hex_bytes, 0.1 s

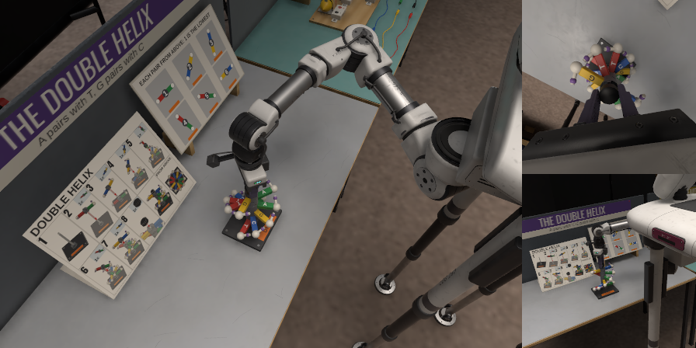R -29 840 526, 0 100 0, -35 0 94, 32. Base. Camera 1803, 0 83 56, 100 0 0

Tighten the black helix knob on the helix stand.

7F68048017FF804A9AFEF800800800
